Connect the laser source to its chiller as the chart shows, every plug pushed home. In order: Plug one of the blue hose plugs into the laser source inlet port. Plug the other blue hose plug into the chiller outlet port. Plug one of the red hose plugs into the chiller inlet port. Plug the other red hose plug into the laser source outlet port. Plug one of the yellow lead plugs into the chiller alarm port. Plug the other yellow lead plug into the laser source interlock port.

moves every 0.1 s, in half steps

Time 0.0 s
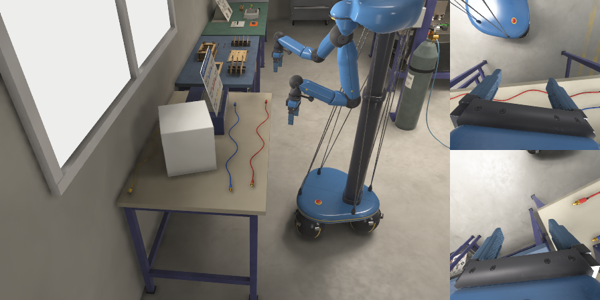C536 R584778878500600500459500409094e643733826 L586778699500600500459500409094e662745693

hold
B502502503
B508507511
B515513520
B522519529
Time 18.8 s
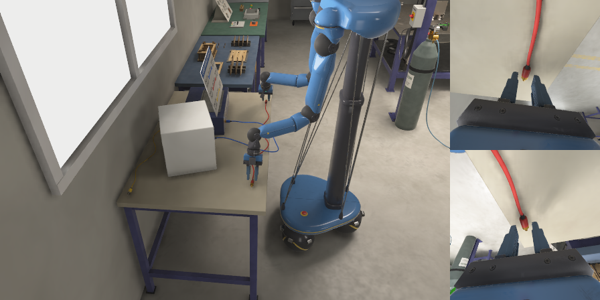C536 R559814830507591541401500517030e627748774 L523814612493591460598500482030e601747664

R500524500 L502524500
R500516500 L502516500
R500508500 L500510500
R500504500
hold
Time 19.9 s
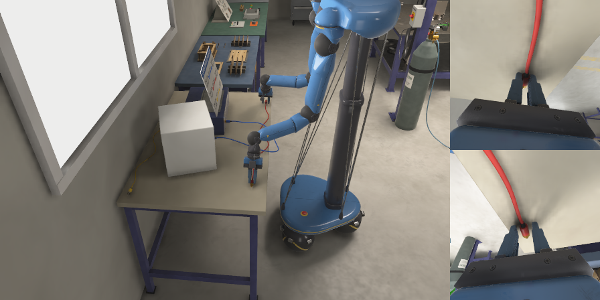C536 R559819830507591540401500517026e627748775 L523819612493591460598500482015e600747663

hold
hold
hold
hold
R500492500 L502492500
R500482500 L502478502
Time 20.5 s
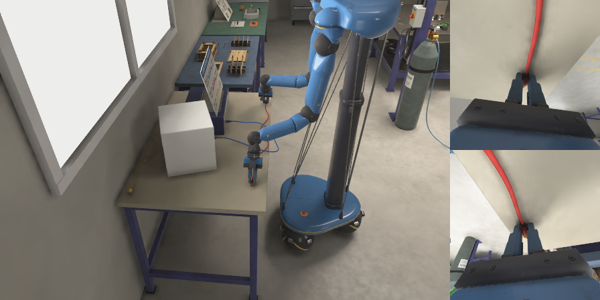C536 R559818830507591540401500517015e627748774 L523818612493591460598500482015e601747663

R502462498500498500500 L506458503
R504440496500494500500 L512434501500504500500
R505420494500486500500 L522414502500512500500
R507406493500476500500 L532400505500518500500
R507402487500466500500 L537400515500524500500
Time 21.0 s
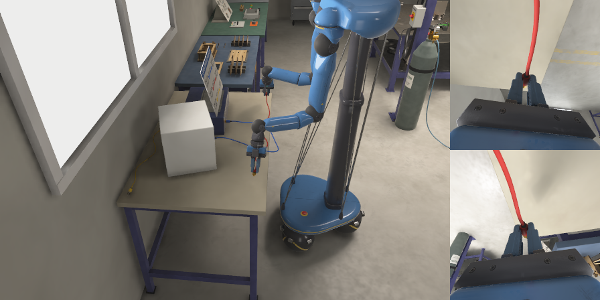C536 R560800829502591541400499506015e632748772 L528798613489591461597501474015e608748666

R506408476500458498500 L538412528500530500500
R502426460500454498500 L534434549500534500500
R497450440500454500500 L529458575498534500500
R493474419500454500500 L521482596498534500500
R489492401500452500500 L516498612500536498500
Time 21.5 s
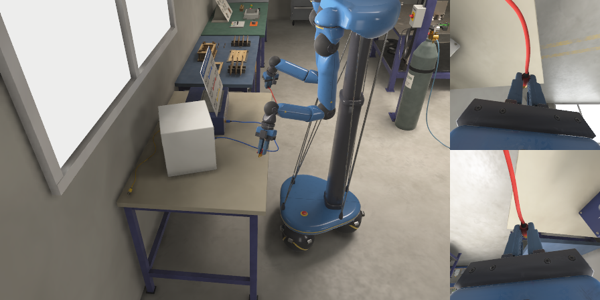C536 R560782815485591539407500464015e643747770 L537783630477591465584500446015e625747671

R484504392500450500500 L504506613502536498500
R475510395500450500500 L486514605502536500500
R458518406498450500500 L459522593502536500500
R437526418498450500500 L431530578502536500500
R420534432498450500500 L411536568502534500500
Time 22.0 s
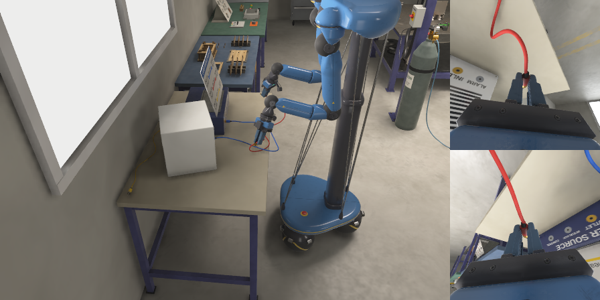C536 R550785789469591528433501425015e646746776 L530787656467591474561500421015e627747667

R407540443498450500500 L402538565502534500500
R402542451498450502500 L400538563502536500500
R402540451498450502500 L400536561500536500500
R404540451500452502500 L402536561500532502500
R406540453500458502500 L404536562502530502500
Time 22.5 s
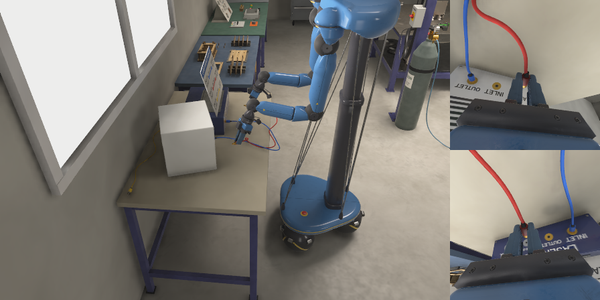C536 R523797775460591511474500403015e627748775 L503797674461591486533500406015e605748669

R411538460498468500500 L411534552502524500500
R419534468498478500500 L420530539500516500500
R434528480500486502500 L434526524500510500500
R451522491 L447522509
R466514497 L464516501
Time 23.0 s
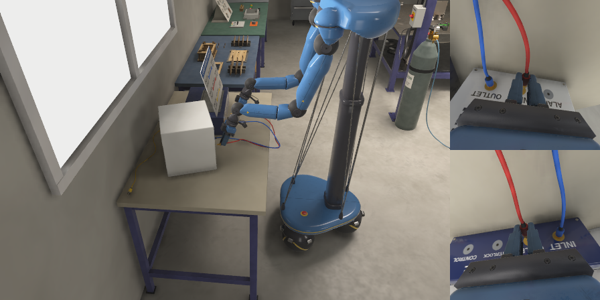C536 R503805768458591503493500400015e608746773 L483805683460591492520500402015e585744673

R480508500 L480508498
R490504501 L490504497
hold
hold
hold
R496500500 L496500500
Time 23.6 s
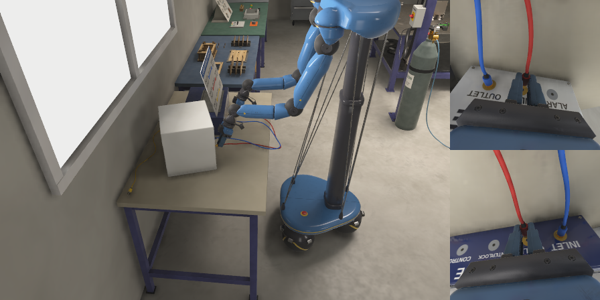C536 R500807768458591503493500400015e605746773 L480807683460591492520500402015e582743674

R492500499 L492500499500502500500
R488500501 L488500497
R484500503 L486500497
R484500503500500502500 L486500497
R486500501 L486500497500500502500
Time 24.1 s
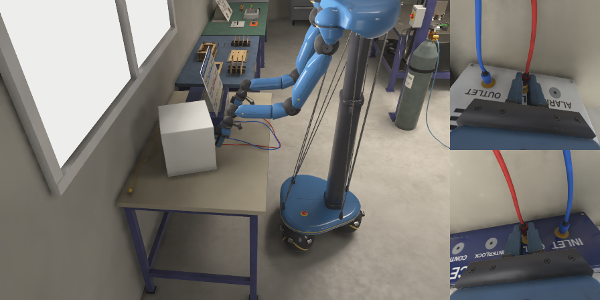C536 R497807769457590503493500400015e601745773 L477807682460591492519500402015e578741674

R488498501 L490500497
R490500499 L490500499
R490500499
hold
hold
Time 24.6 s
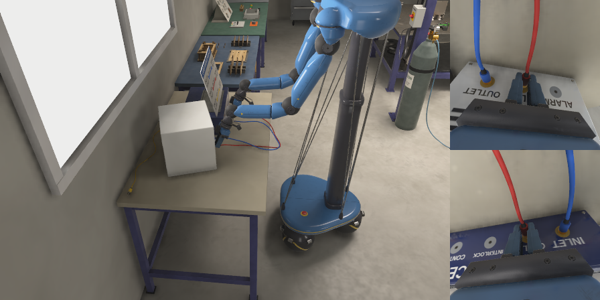C536 R496807769457590503493500400015e599744773 L476807682459591492519500402015e577741674

R490500499 L490500499
R486500501500500502500 L486500499
R482500500 L482500498
R480500500 L478500496
R476500500 L476500496
